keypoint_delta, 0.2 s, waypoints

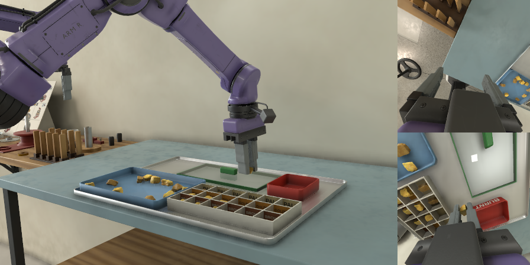R 107 254 963, 7 100 3, 74 -7 67, 17. L -454 97 1298, 0 100 0, 95 0 -33, 94. Base. Camera 327, -1 17 99, 100 3 0

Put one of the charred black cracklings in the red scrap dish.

R568504499510500504501499500 L500500500 B500500501
